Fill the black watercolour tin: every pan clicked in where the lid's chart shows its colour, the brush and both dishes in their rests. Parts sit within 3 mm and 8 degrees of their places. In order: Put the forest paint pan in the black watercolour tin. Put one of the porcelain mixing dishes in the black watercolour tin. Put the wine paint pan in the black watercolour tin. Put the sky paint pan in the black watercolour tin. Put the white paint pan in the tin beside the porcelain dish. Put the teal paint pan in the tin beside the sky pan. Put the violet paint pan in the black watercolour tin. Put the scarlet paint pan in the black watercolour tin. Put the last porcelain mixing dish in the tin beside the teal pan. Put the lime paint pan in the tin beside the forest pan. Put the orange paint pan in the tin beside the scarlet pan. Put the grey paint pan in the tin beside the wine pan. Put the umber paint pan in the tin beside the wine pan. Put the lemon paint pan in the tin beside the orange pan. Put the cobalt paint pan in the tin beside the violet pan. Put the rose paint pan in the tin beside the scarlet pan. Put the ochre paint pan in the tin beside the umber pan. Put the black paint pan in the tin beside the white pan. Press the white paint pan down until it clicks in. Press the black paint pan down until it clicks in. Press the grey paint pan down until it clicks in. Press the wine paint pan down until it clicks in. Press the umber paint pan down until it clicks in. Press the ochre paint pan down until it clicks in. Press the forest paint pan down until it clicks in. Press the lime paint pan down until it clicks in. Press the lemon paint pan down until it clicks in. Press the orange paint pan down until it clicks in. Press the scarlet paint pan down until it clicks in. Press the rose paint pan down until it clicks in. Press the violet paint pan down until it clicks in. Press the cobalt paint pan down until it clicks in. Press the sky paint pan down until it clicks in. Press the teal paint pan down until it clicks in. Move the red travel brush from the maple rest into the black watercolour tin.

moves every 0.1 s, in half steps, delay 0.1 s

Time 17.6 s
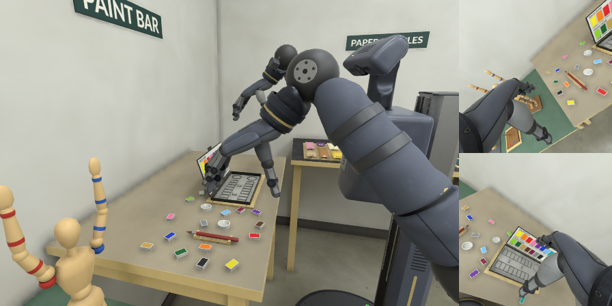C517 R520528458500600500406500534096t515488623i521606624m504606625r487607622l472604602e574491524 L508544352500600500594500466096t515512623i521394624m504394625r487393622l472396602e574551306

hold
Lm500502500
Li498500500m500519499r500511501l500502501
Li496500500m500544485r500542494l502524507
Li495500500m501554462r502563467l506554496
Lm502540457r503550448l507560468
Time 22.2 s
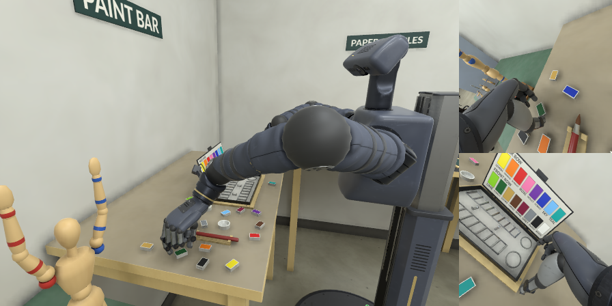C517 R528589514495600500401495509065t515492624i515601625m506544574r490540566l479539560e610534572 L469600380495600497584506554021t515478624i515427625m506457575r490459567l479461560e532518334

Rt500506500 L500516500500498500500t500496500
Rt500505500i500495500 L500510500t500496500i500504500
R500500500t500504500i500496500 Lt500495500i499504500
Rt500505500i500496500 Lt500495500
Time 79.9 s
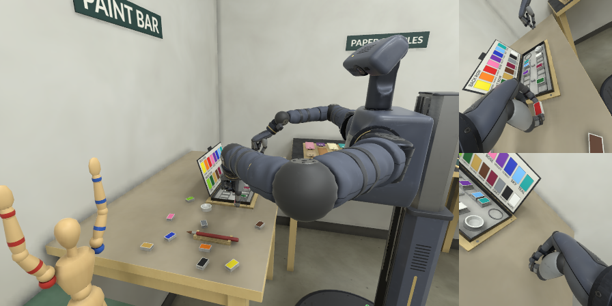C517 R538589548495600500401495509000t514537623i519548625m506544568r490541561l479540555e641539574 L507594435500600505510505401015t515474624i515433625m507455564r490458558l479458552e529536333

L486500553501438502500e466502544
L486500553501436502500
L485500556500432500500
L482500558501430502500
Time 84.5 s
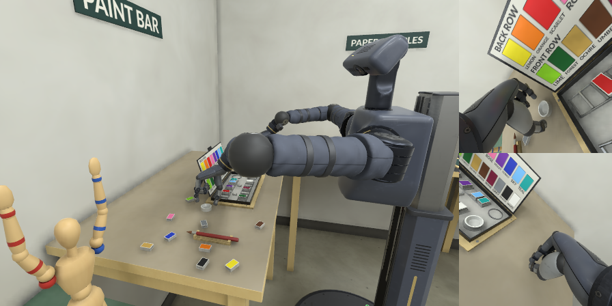C517 R538589548495600500401495509000t514538623i519548625m506544568r490541561l479540555e641538574 L480597440487595472596504472034t515487624i515420625m507456574r490460566l478460559e512533367

hold
hold
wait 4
L500510500t500495500i500505500
L500520500
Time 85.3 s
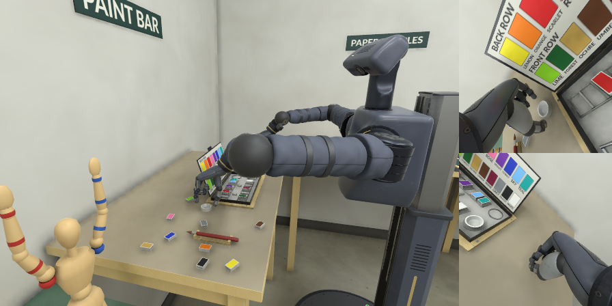C517 R538589548495600500401495509000t514538623i519548625m506544568r490541561l479540555e641538574 L480597440487595471596505472034t515487624i515420625m507456574r490460566l479461559e512534367

L500520500t500495500i500505500
L500514500t500496500i500505500e499502503
L500508500t500496500i500505500e499498503
Lt500496500i500505500
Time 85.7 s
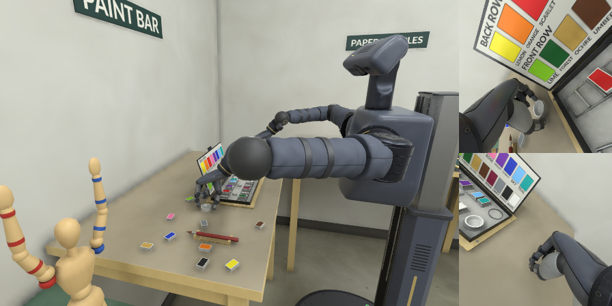C517 R538589548495600500401495509000t514538623i519548625m506544568r490541561l479540555e641539574 L480602440487595471596505472025t515482624i515426625m507456574r490460566l479461559e512536368

Lt500496500i500505500
Lt500501500i500501500
Lt501496499i501504499r500500499
L500494500t501493499i501507498m500500497r500500497l500500497
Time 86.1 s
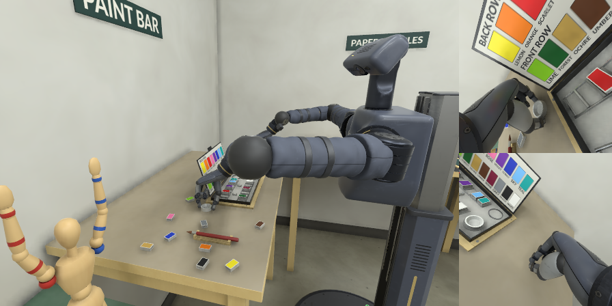C517 R538589548495600500401495509000t514538623i519548625m506544568r490541561l479540555e641538574 L480602440487595471596505472022t515480624i515430626m507456574r490460566l479461559e512535368

L503486501
L513472502501504502500i500505499m500500497r500500497
L529460508503508501500t500496500i500503500m500500497r500500497l500499498
L555464527502516499500m500500497
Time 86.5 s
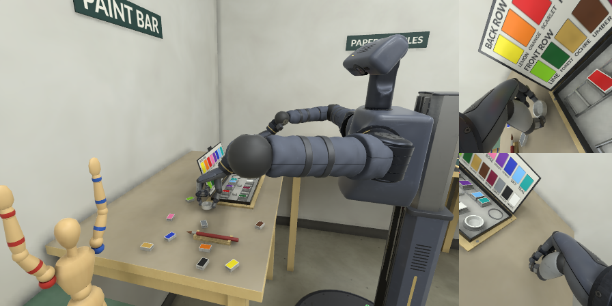C517 R538589548495600500401495509000t514538623i519548625m506544568r490541561l479540555e641538574 L481599440486595472595505471021t515479624i515431625m507456571r490460563l479461556e512534367

L572478552500524500500r499499498e496482531
L570488586500526500500e490488567
L560496611501526497500e490498593
L546500624501522497500e496498611
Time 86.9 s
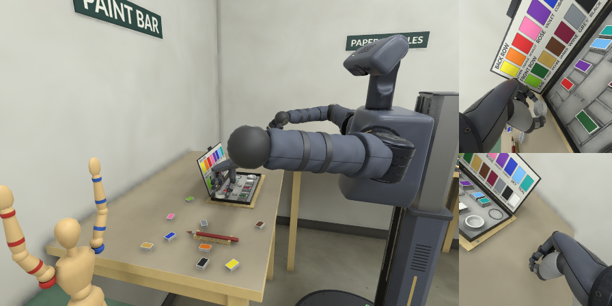C517 R538589548495600500401495509000t514538623i519548625m506544568r490541561l479540555e641538574 L494593452482595475590506456021t515479625i515431626m507456568r490459560l478460555e511531375

L535502629500520500500e502504614
L527500631501518502500e512508617
L525502631500518500500e519512611
L525504628500518500500t500494499i500506499e527512604
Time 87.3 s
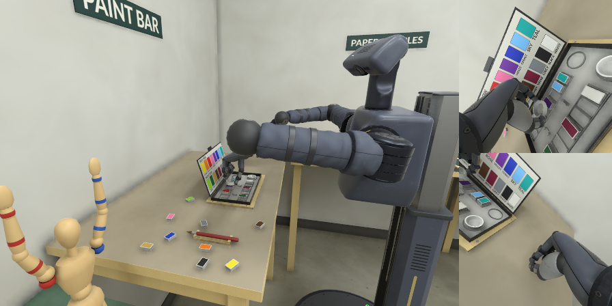C517 R538589548495600500401495509000t514538623i519548625m506544568r490541561l479540555e640538574 L502593481479595478582505443021t515479625i515431626m507456568r490459560l478460555e511531400

L527508620501518502500t500493499i500507499l501500499
L522512597501514502500t501492499i501508499m500500499r500499499e529538576
L519514568501512502500t501491498m500500498r500499498l500499498e521552553
L509514537i501509498m500500498e510542527
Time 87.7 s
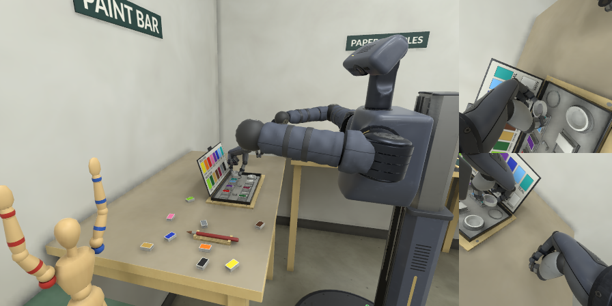C517 R538589548495600500401495509000t514538623i519548625m506544568r490541561l479540555e640539574 L508595507476595480574504433020t515479625i515431626m507456568r490459560l479460554e518536422

L501510513m500500498e504530507
L499506503t500493499i501508498e500524496
Re500498500 Lt500495500i501505499m499500500e499516498
Lm499500502r500500501l501501501
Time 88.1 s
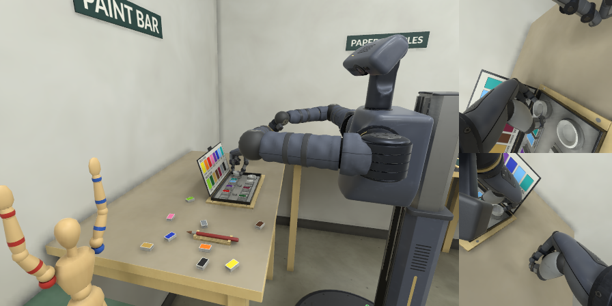C517 R538589548495600500401495509000t514538623i519548625m506544568r490541561l479540555e641538574 L509597512475595481572505430020t515479624i515431626m507456565r490458558l478459553e520544425

Lt500494499m500500502
Lt500493499m500500502r500500502
L502500499
hold
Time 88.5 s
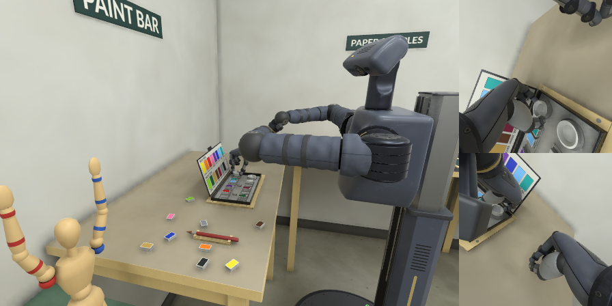C517 R538589548495600500401495509000t514538623i519548625m506544568r490541561l479540555e641538574 L509597512475595481572505430020t515479625i515431626m506456567r490458559l479460554e520545425

L500500500500502500500
L500504500
L499512498e500522496
L499518498e501528497
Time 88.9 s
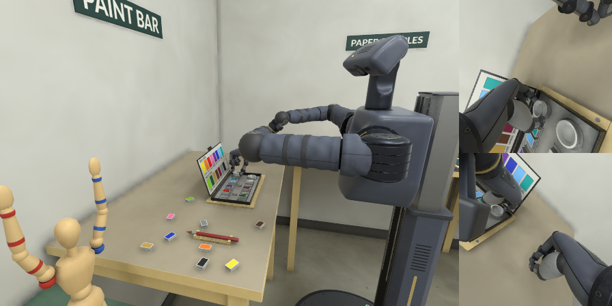C517 R538589548495600500401495509000t514538623i519549625m506544568r490541561l479540555e641538574 L509598512475595481571505430020t515479625i515431626m506456567r490458560l479460554e519545425

Rt501503499 L498518501e503526501
L498512501e502518499
hold
hold
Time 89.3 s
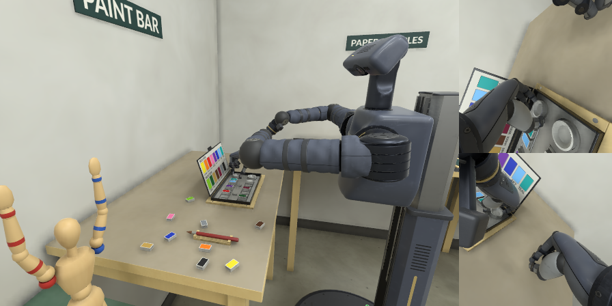C517 R538589548495600500401495509000t514538623i519549625m506544568r490541561l479540555e641538574 L509601512475595481571505430020t514479625i515431626m506456567r490458560l479460554e520550425

hold
Lt503493499i501507499
Lt502495499i501506499
L500502500t500498500i500502500
L500500500t500501500i500499500
Ri500502500 Lt500502500i500498500
L501498497t500503500i500497500
L500486496t500504500i500496500
L501474490500502500500t501504500i500494500m500500503r500500502l500500502
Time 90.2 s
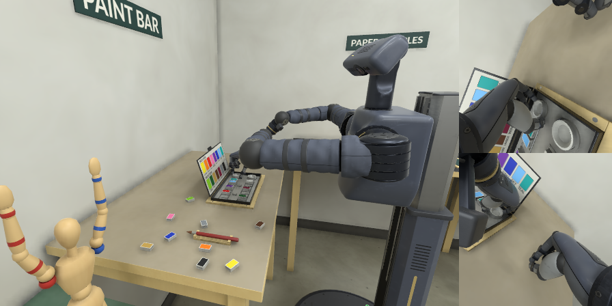C517 R538589548495600500401495509000t514538623i519549625m506544568r490541561l479540555e641538574 L509600512475595481571505430024t513481625i515428626m506456568r490458560l479460554e520550425

L502468468502506499500t501502500m500500505r500502503l500502503
L503470444502512499500m500500505r500502503
L499480416503518498500t501500500r500501503l501501503
L496490392504524495500m500500502e462496375
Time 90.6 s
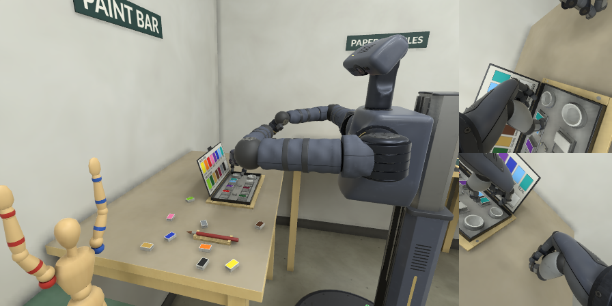C517 R538589548495600500401495509000t514538623i519549625m506544568r490541561l479540555e641538574 L510594503474595484566506425030t514484625i515422626m506456573r490460563l478462557e516548417

L491496379504526495500r500500502e470494354
L484498376504528495500l500499501
L475500377503530493500r500500501
L466500380502532492500
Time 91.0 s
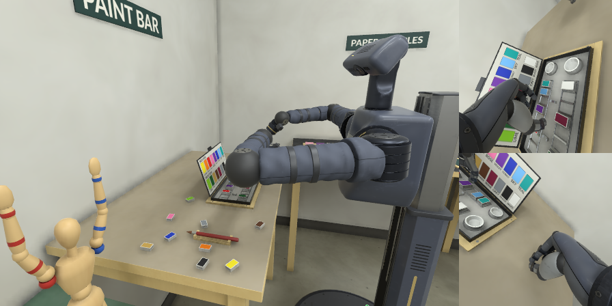C517 R538589548495600500401495509000t514538623i519549625m506544568r490541561l479540555e641538574 L507593477474596493549507413030t515484624i515422626m506456574r490460566l479461559e510547385

L454500385504534491500
L443500389504534491500e547484360
L431500404503536489500
L422500416502536487500
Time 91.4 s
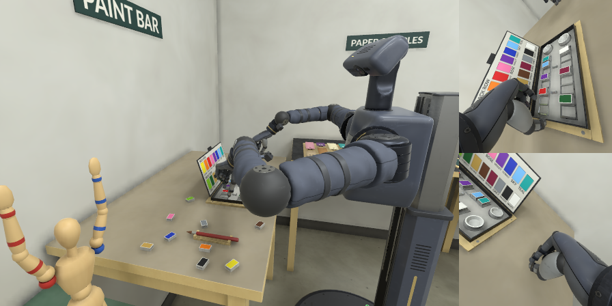C517 R538589548495600500401495509000t514538623i519549625m506544568r490541561l479540555e641539574 L497593452480598501526506404030t515484624i515422626m506456574r490460566l479461559e517546351

L412500434502538487500
L407502452502540487500
L410504476502542487500
L420508505500542488500
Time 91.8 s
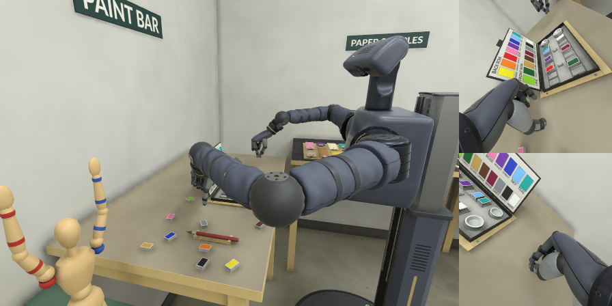C517 R538589548495600500401495509000t514538623i519549625m506544568r490541561l479540555e641539574 L477593439491599507498507400030t515484624i515422626m506456574r490460566l479461559e521547344

L428508524497540492500
L445512544496540493500
L465518564494540494500
L485518566496532498500
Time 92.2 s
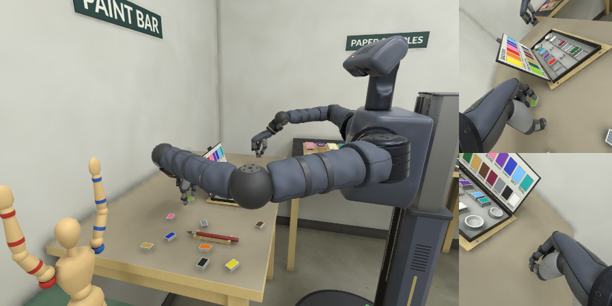C517 R538589548495600500401495509000t514538623i519549625m506544568r490541561l479540555e641539574 L464596446501600507468507406030t515484624i515422626m506456574r490460566l479461559e513551366

L497510552497520499500
L500502526498510501500
L501500509
hold
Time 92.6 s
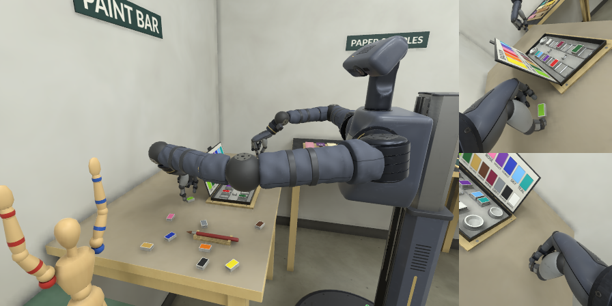C517 R538589548495600500401495509000t514538623i519549625m506544568r490541561l479540555e641539574 L463598456503600505455506411030t515484624i515422626m506456574r490460566l479461559e510551387

hold
hold
Lt500499500i500502500
L499508498t500495500i500506500e500496500
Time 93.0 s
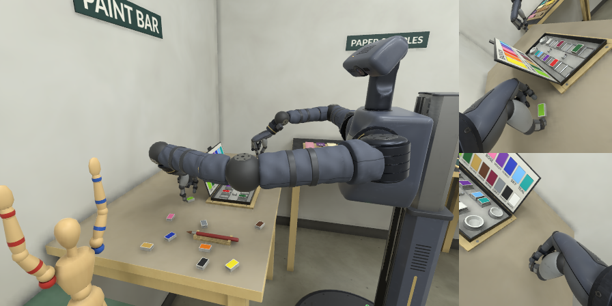C517 R538589548495600500401495509000t514538623i519549625m506544568r490541561l479540555e641539574 L463598456502600505455506411030t515484624i515422626m506456574r490460566l479461559e510551387

L499518498500498500500t500495500i500507500
L500518500t500495500i500507500
L500516500t500496500i500507500
L498508501t500496500i500507500
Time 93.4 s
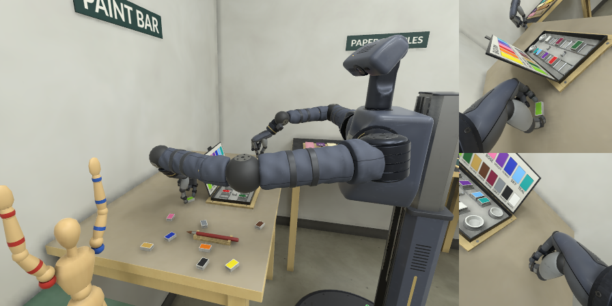C517 R538589548495600500401495509000t514538623i519549625m506544568r490541561l479540555e641538574 L463601455502600505456506411020t515479625i515430626m506456574r490460566l479461559e510551386

Lt500495500i500507500
Lt500498500i500504499
Lt500494499i500507498m500500499r500500499l500500499
L500502500t500492498i501508497m500500497r500500497l500500497
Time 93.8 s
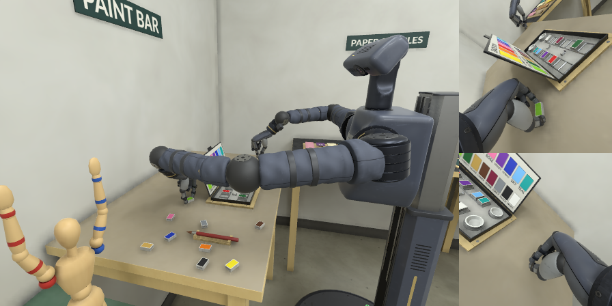C517 R538589548495600500401495509000t514538623i519549625m506544568r490541561l479540555e641538574 L463602456502600505456505410017t515478625i515434626m506456574r490460566l479461559e510552387

L500500500t500490498i501509498
L502494499500498500500m500500497r500500497l501499497
L501486494500492500500m500500497r500500497
L499480487500486500500m500500497l501499498
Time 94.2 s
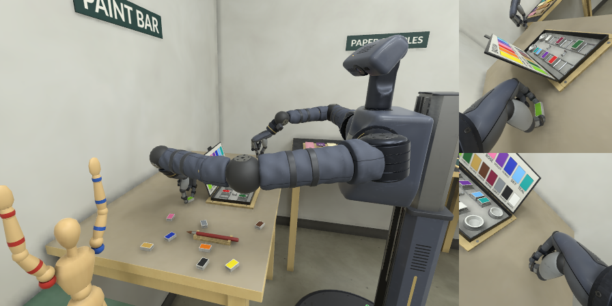C517 R538589548495600500401495509000t514538623i519549625m506544568r490541561l479540555e641538574 L463601455502600505457505410016t515477625i515435626m506456571r490460562l479460556e510552386

L500480474500472500500m500500497r500500497l500500498
Ri500501500 L505484462500456500500
L511488458502444499500m500500497r500499498l500499498e517488391
L520488460502438499500
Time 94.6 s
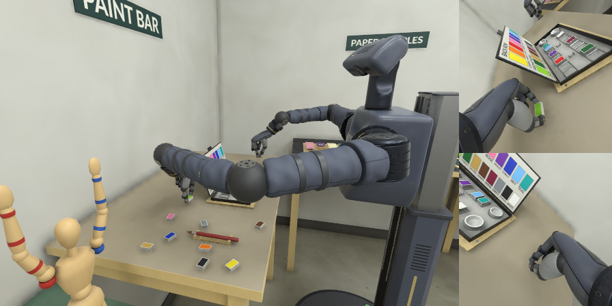C517 R538589548495600500401495509000t514538623i519548625m506544568r490541561l479540555e641538574 L463597449501600505482505402016t515477625i515435626m506456567r490460559l479460553e511551372

L529488468499436498500
L538490474501436497500m500500499r500499499
L543490483502438499500
L550492490502440499500
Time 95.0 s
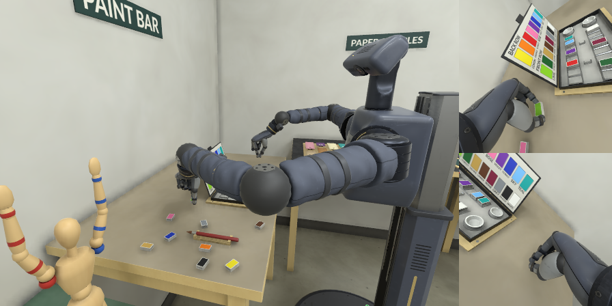C517 R538589548495600500401495509000t514537623i519548625m506544568r490541561l479540555e641538574 L470595442499600505530505405016t515477625i515435626m507456565r490459558l479459552e518545351

Re500498500 L556496496501440497500e516490469
Re500496500 L558496502499440498500e508502486
L562496509499438498500
L568498514500436500500
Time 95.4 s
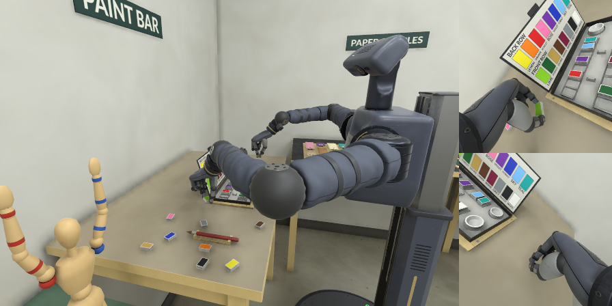C517 R538589548495600500401495509000t514537623i519548625m506544568r490541561l479540555e641538574 L482594441497600504569505428016t515477625i515435626m507456565r490458558l479459552e521543343

L571500520500436500500
L573500523500434500500
L573502527497436499500e461498600
Re500504500 L571504531497438499500e465490618
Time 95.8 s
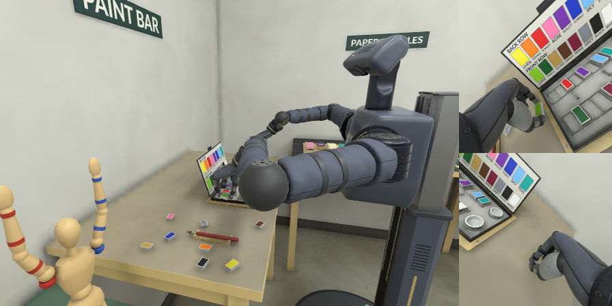C517 R538589548495600500401495509000t514537623i519548625m506544568r490541561l479540555e640538574 L498594446495600503595506469016t515477625i515435626m507456565r490458558l479459552e517544353

L560508529497446499500e471496610
L546512521497458499500e483500590
L529514513497474499500e492496564
L513512506497488499500e495488529
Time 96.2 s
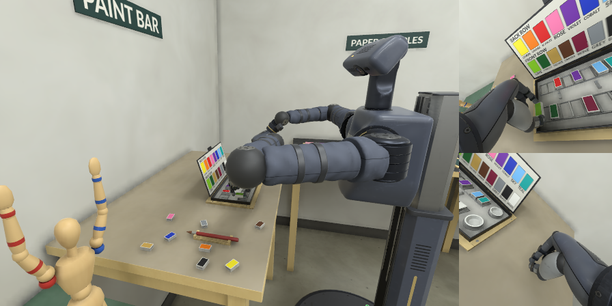C517 R538589548495600500401495509000t514537623i519548625m506544568r490541561l479540555e641538574 L510596451494600501600506505016t515477625i515435626m507456565r490458558l479459552e510543375

Le500486512
Ri500502500 L500502500499500498500e500486504
Le500488500
hold
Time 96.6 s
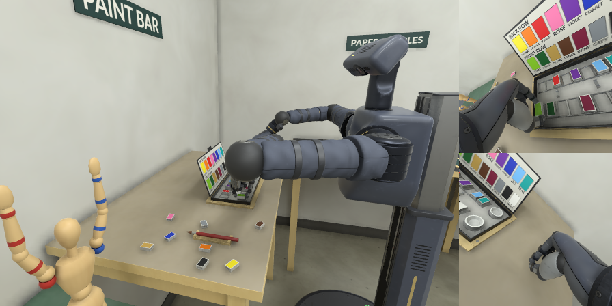C517 R538589548495600500401495509000t514537623i519548625m506544568r490541561l479540555e641538574 L511597452495600500600505508016t515477625i515435626m507456565r490458558l479459552e510540379

L502500499
hold
hold
L500504500500506500500t499491498r499499499
L500510500500512500500
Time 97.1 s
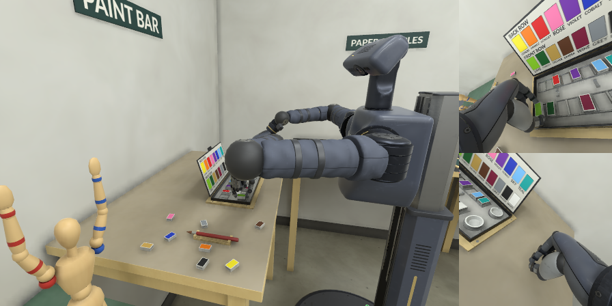C517 R538589548495600500401495509000t514537623i519548625m506544568r490541561l479540555e641538574 L511597452495600500600505507016t515477625i515435626m507456565r490458558l479459552e510540379

L499516498500514500500
L499516498500510500500
L500512500
L498508501500502500500
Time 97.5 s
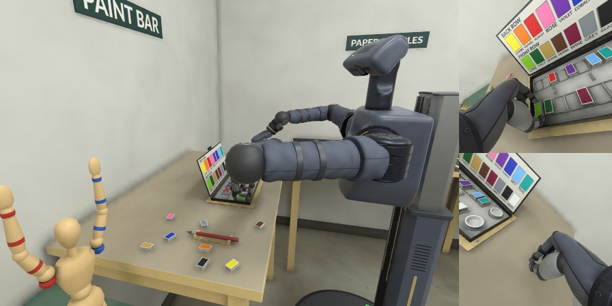C517 R538589548495600500401495509000t514537623i519548625m506544568r490541561l479540555e641538574 L511600451495600500600505499016t514476624i515435626m507456565r490458557l479459552e510541376

Li502510498
L500504500
hold
hold
Lt503492499
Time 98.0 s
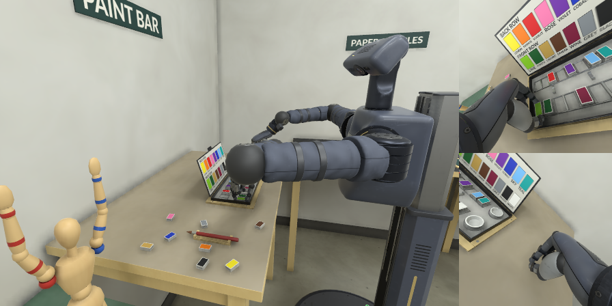C517 R538589548495600500401495509000t514537623i519548625m506544568r490541561l479540555e641538574 L511600452495600500600505498015t513476624i516435626m507456565r490458557l479459552e510542376

Ri500502500
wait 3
L500502500t502494499i501506498
Ri500503500 Lt500498500i500502500
Ri500503500 Lt500501500i500499500
L500498500t500502500i500498500
L501488497t500504500i500497500
L496476490t500504500i500495500r500500501
L489468471500502500500t501506500i500490499m500501505r500500502l500501503
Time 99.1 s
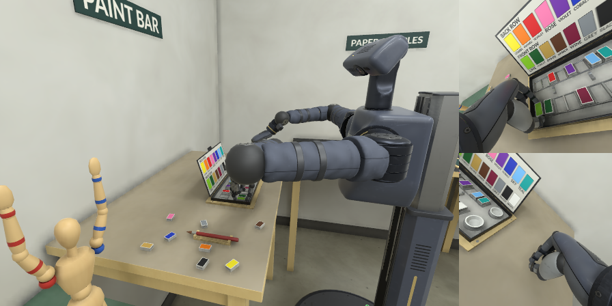C517 R538589548495600500401495509000t514538623i519549625m506544568r490541561l479540555e641538574 L511599451495600500600505498019t514479624i516433626m507456565r490458557l479459552e510541376

L479470447500506500500t501503500m500500506r501503504e514476428
L465482418500508500500t501501500i499496499m500500506r500503504l500500503e529482390
L456492395500510500500t501499500m500500505r500502504l501501504e547494360
L453498383502512499500r500500502l501502503e570502351
